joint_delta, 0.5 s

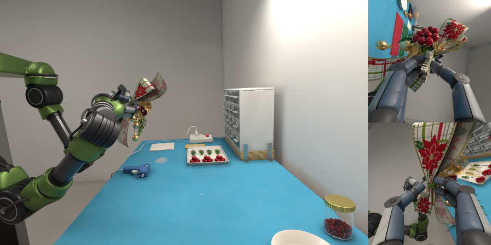R joints 10 33 100 -54 90 -97, 598 -81 326, 28 96 1, 72 -20 -67, 18, tips 0 -18 145, 12 17 147, -12 17 147. L joints -7 17 123 93 -40 133, 578 -27 316, 43 -90 -5, 10 -1 99, 0, tips 0 7 143, 12 -10 147, -12 -11 147. Torso joints 425. Camera 808 -790 364, -3 99 -17, 100 2 -6

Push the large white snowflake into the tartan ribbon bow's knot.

R498500499501499500499t500500499i500502501m500495499 L498501498502499498499t500471481i500526486m500527485
